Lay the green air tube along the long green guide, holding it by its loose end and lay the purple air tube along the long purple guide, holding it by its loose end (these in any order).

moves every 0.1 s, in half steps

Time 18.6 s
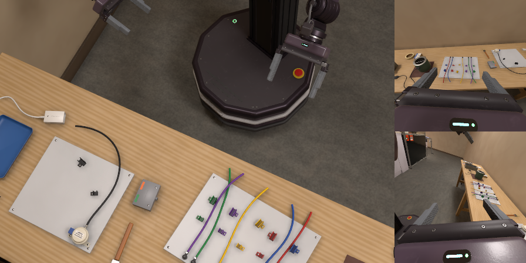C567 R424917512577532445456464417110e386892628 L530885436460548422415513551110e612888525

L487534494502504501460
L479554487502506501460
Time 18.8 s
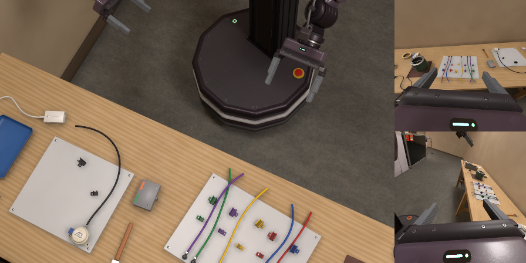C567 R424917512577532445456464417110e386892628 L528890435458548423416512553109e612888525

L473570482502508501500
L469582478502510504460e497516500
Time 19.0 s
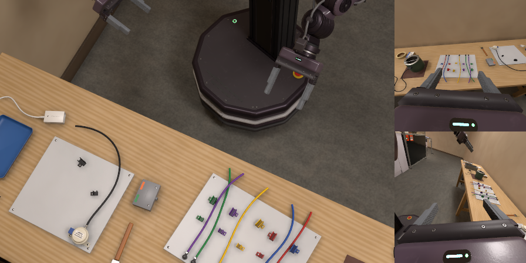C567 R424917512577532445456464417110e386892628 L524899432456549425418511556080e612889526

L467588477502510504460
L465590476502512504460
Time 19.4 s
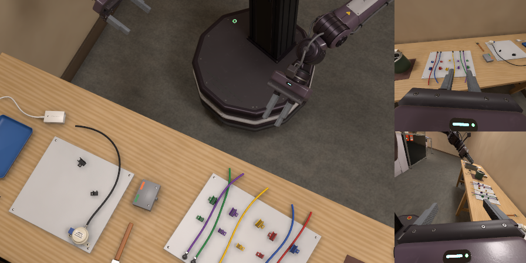C567 R424917512577532445456464417110e386892628 L517919426448549430422508563024e611890523

L466592479503510503500e490508457
L464590477502512504500e490498450
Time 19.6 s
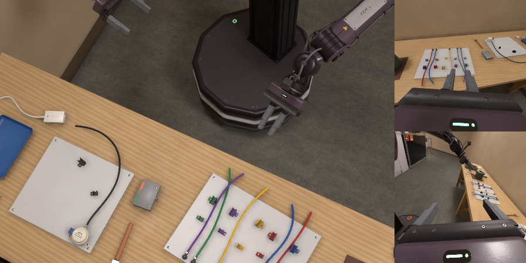C567 R424917512577532445456464417110e386892628 L513929423445549432425506566024e610891519

L465590476500512503500e485494440
L465590476502512501500e479498432
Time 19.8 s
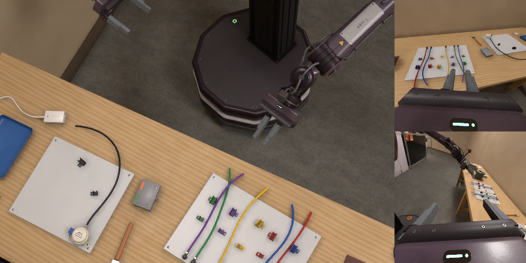C567 R424917512577532445456464417110e386892628 L510937421443549434427505568024e609890513

L464590477503512503500
L466588479502510504500e463476413
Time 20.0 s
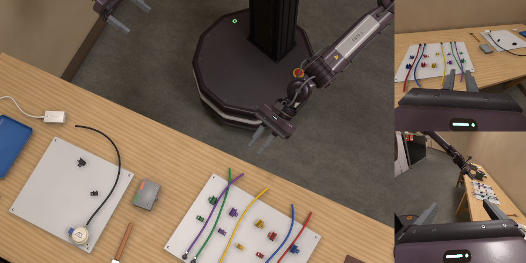C567 R424917512577532445456464417110e386892628 L505950417439549438431504572024e606890505

L467586477502510504500e448466400
L469580481503510503500e440468401
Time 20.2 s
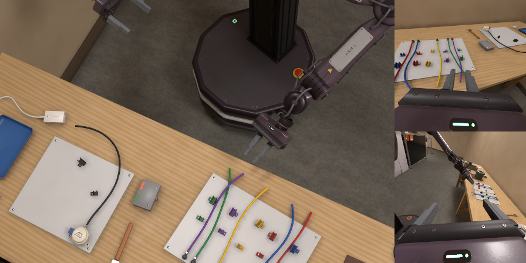C567 R424917512577532445456464417110e386892628 L501959414436549441433502574024e601886495

L470572482502510501500e437482414
L475558486502508501500e442496432
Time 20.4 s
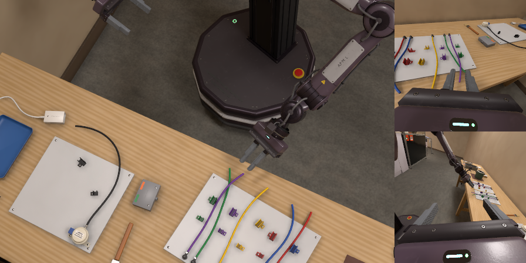C567 R424917512577532445456464417110e386892628 L498967412433549444436501577024e595884485

L481544492500506503500e451502450
L487532494e463506466
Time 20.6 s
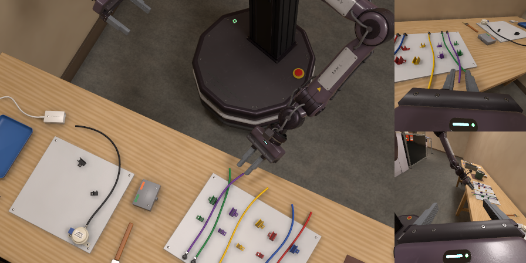C567 R424917512577532445456464417110e386892629 L496972411432549445438500578024e589884480

L491522498500502500500
L496510499
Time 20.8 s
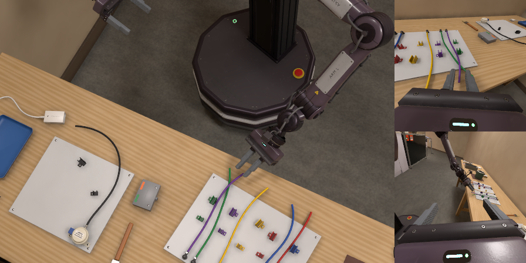C567 R424917512577532445456464417110e386892629 L496974410431549446438500579024e587885477

hold
hold
hold
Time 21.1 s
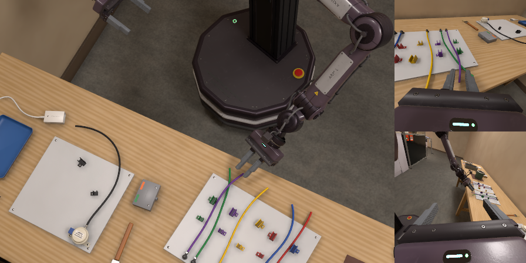C567 R424917512577532445456464417110e386892629 L496974410432549446438500578024e586885477

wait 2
L499494504
hold
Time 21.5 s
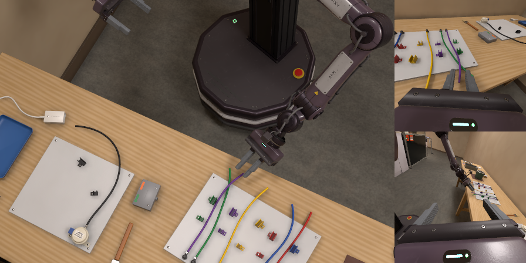C567 R424917512577532445456464417110e386892629 L495974410432549446438500578024e586885477

hold
hold
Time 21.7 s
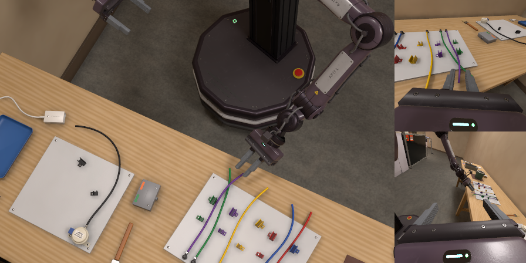C567 R424917512577532445456464417110e386892629 L495974411432549446438500578024e586885477

L498510499
L493522496
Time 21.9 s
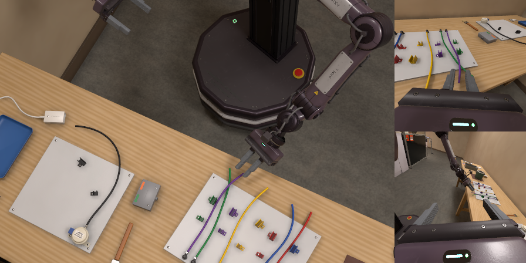C567 R424917512577532445456464417110e386892629 L495975410432549446438500578024e586885476

L490524494e472514481
L491524495e478518489
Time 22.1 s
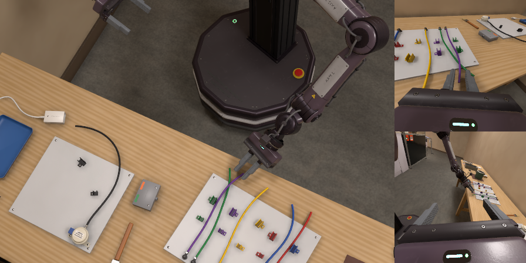C567 R424917512577532445456464417110e386892629 L494978409432549446438500579024e583886474

L494518498
L499512502
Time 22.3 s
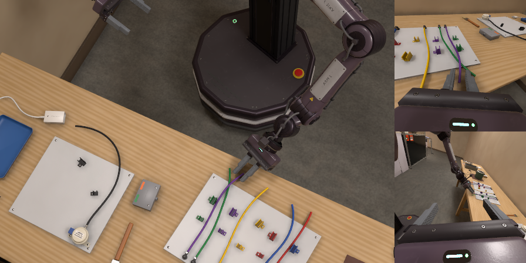C567 R424917512577532445456464417110e386892629 L493980409432549446438500579024e581888473

L497502500
hold
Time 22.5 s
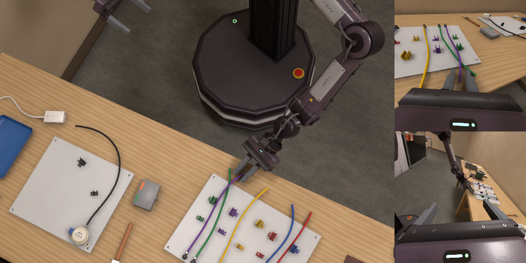C567 R424917512577532445456464417110e386892629 L493981409432549446438500579024e580888473

hold
L502496501500500500476
